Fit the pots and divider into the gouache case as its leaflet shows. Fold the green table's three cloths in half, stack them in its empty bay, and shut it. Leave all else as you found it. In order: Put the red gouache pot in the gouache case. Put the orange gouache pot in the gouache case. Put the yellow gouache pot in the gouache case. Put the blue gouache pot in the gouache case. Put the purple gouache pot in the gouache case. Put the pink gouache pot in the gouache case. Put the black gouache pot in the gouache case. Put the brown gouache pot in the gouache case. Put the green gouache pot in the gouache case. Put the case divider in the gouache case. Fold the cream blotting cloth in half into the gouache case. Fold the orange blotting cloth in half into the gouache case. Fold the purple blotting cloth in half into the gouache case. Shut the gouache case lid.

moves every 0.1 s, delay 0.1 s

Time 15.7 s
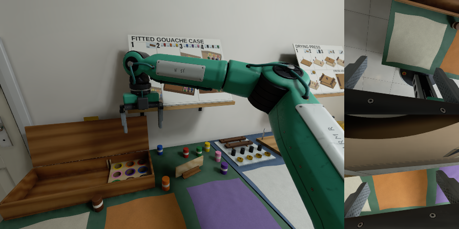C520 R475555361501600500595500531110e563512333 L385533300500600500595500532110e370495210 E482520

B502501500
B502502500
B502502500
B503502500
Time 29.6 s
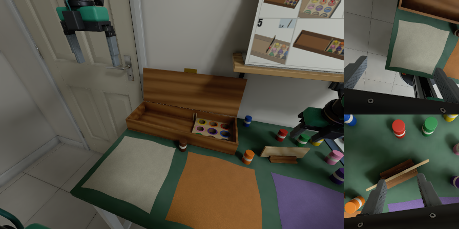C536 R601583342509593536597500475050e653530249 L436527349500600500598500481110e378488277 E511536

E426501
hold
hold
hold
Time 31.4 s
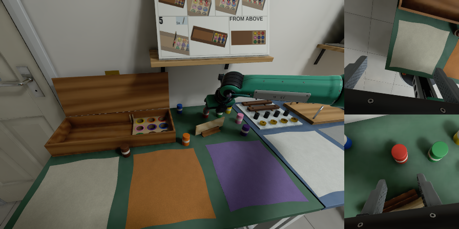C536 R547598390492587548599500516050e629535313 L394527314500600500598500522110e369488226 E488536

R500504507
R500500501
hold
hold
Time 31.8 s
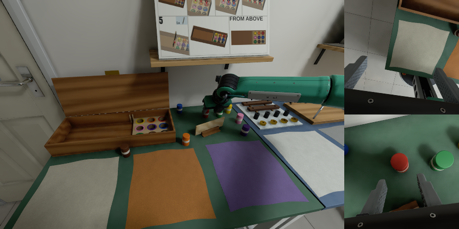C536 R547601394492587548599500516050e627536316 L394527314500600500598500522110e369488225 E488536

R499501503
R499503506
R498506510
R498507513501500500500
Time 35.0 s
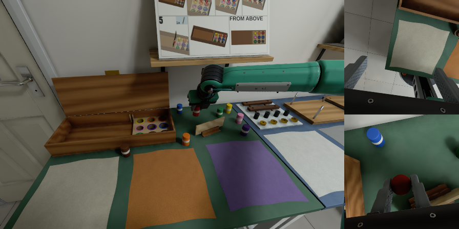C536 R528590385492587550599500516029e616527322 L394526314500600500598500522110e369488226 E488536

R459496490e464487516
R457498492
R457499492
R458499492
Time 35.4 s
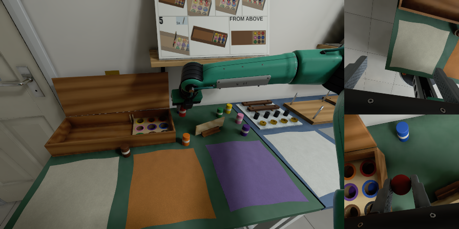C536 R512587380492587549599499516029e602522328 L394527314500600500598500522110e369488226 E488536

R460501493
R465509498
R472518504
R483524515e478512511
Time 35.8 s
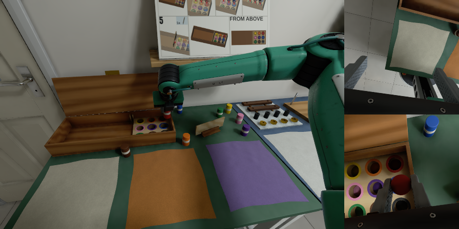C536 R493588378493587549599499516029e586521334 L394527314500600500598500522110e369488226 E488536

R493523524e486514509
R499516526e492514507
R500509521e494511505
R500502512e496504502
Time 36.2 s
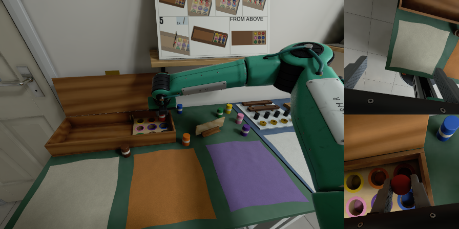C536 R488598386493587549599499516029e579527337 L394527313500600500598500522110e369488225 E488536

Re498502501
hold
hold
hold
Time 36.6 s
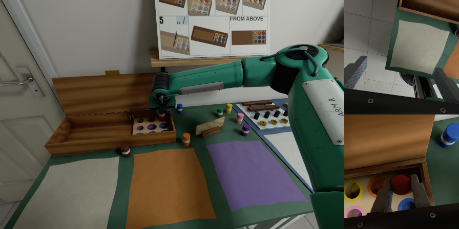C536 R487598389492587550599500516029e579527338 L394527313500600500598500522110e369488225 E488536

hold
R502499500
hold
hold
hold
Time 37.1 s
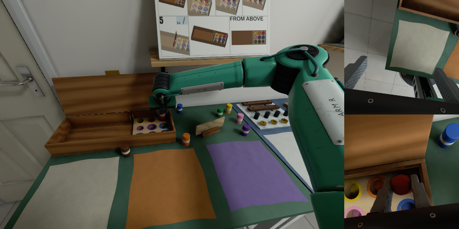C536 R488598390492587549599500516029e579527338 L394527313500600500598500522110e369488225 E488536

R502501500
R502503501
R502505501
R501505500
R501505499
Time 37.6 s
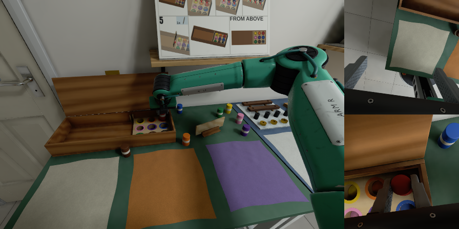C536 R488600390492587549599500516029e579528338 L394527313500600500598500522110e369488225 E488536

R501504499
hold
hold
hold
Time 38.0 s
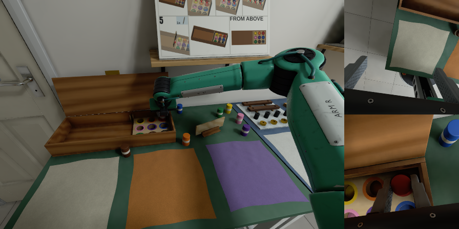C536 R488602390492587549599500516029e579529338 L394527313500600500598500522110e369488225 E488536

R501501499
R501503499
R501505499
R500505500
R500505499
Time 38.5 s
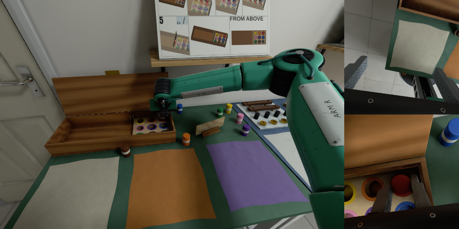C536 R488603390492587550599500516029e579530338 L394527313500600500598500522110e369488225 E488536

R501504499
R501504499
R501504500
hold
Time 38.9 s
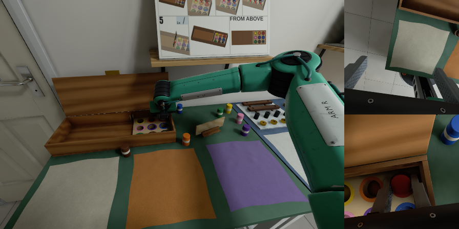C536 R488605390492586550599500516029e578531339 L394527313500600500598500522110e369488225 E488536

hold
hold
hold
R501500500
R501497500
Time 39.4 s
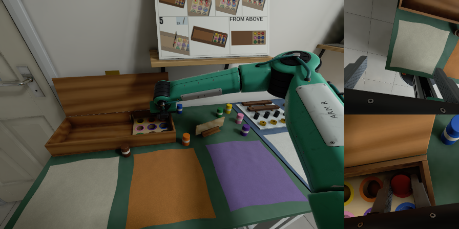C536 R488605390492586550599500516029e578531339 L394527314500600500598500522110e369488226 E488536

hold
R501497499
hold
hold
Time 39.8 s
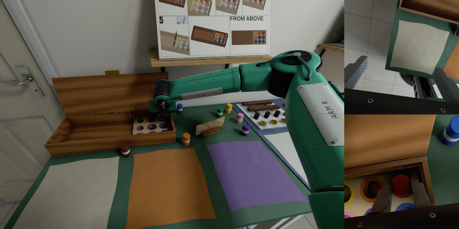C536 R488605390492587549599500516029e578531339 L394527314500600500598500522110e369488225 E488536

R501494499
R501489499
R501485499
R501487499
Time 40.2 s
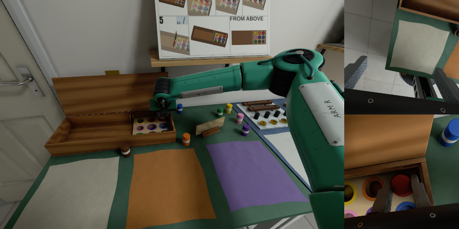C536 R488602390492587549599500516029e579530338 L394527313500600500598500522110e369488225 E488536

R501491499
hold
hold
hold
R501502499
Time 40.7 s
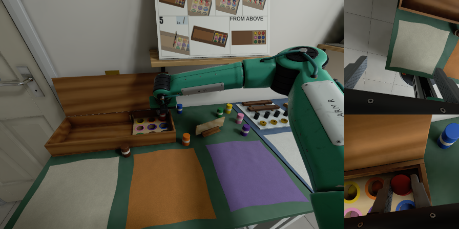C536 R488599390492587549599500516029e579528338 L394527313500600500598500522110e369488225 E488536

R501506499
R500508500
R500508500
R501508499
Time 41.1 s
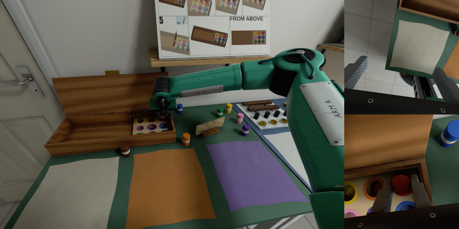C536 R488602390492587549599500516029e579530338 L394527313500600500598500522110e369488225 E488536

R501508499
R501507499
R501507499
R501505499
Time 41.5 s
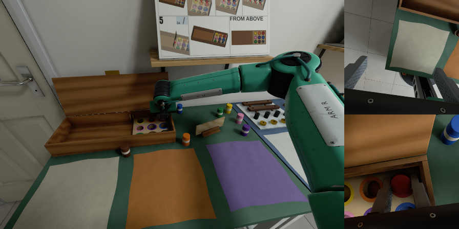C536 R488605390492586550599500516029e579531339 L394527313500600500598500522110e369488225 E488536

R501507500
R501508500
R501509500
hold
hold
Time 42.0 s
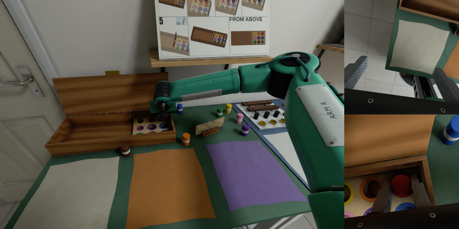C536 R488605391492586550599500516029e578532340 L394527314500600500598500522110e369488226 E488536

R501506500
R501503500
R501501499
R501499499
hold
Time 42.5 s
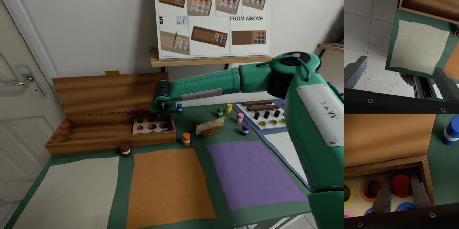C536 R488605390492586550599500516029e579532339 L394527314500600500598500522110e369488226 E488536

hold
R501498499
R501497499
hold
hold
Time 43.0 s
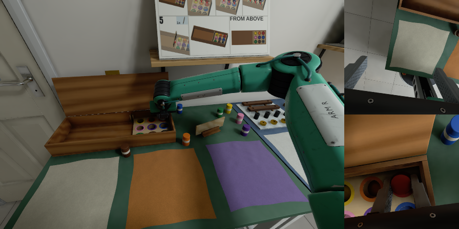C536 R488605390492587549599500516029e579531339 L394527313500600500598500522110e369488225 E488536

hold
R501502500
R501504500e497501501
R501506499e497501501
R501508499
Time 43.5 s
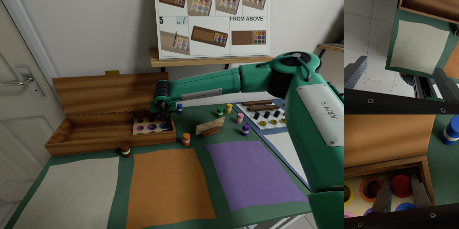C536 R488605390492586550599500516029e578531339 L394527313500600500598500521110e369488225 E488536

R501510499
R501512499
R501514500
R501515500
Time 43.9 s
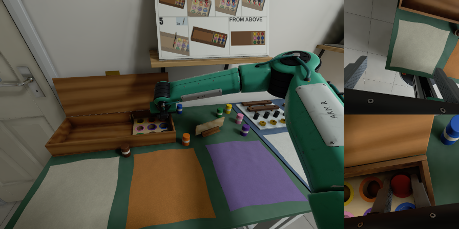C536 R488606391492586551599500516029e578531340 L394527314500600500598500522110e369488226 E488536

hold
hold
R501511499
R501507499
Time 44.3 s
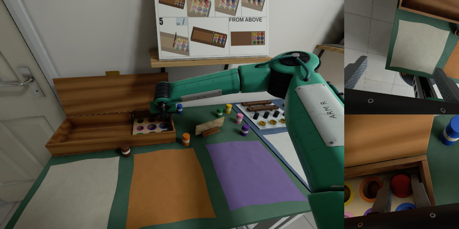C536 R488606391492585551599500516029e578531340 L393527314500600500598500522110e369489227 E488536

R501503499
R501500499
R501498499
hold
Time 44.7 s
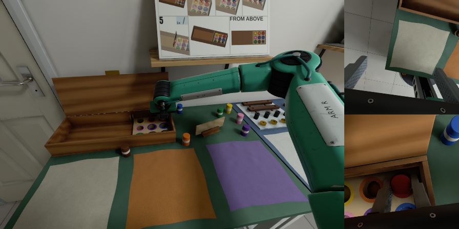C536 R488605390492586550599500516029e578531339 L394527314500600500598500522110e369488226 E488536

R501497499
hold
hold
hold
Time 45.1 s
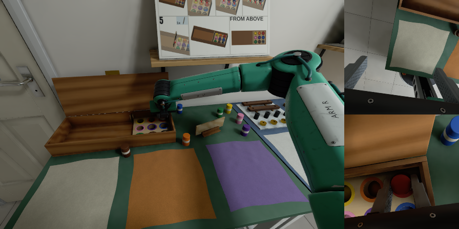C536 R488605390492587550599500516029e578531339 L394527313500600500598500522110e369488225 E488536

R501502499
R501504499
R501503499
hold
R501502499
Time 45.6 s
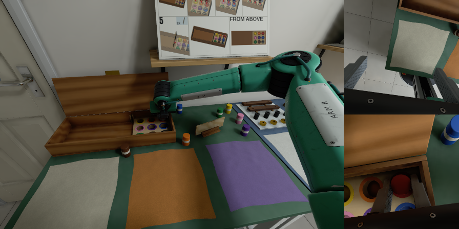C536 R488605390492586550599500516029e578531339 L394527313500600500598500522110e369488226 E488536

hold
R501502499499500500510
R501502499499500500505
hold
hold
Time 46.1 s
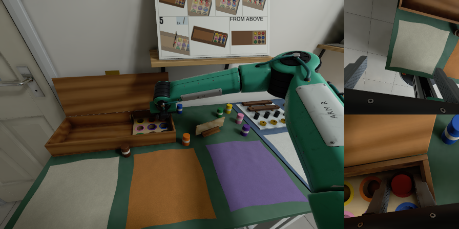C536 R488606390492587549599500516034e578531339 L394527314500600500598500522110e369488225 E488536

hold
hold
hold
R501493496
R502485492
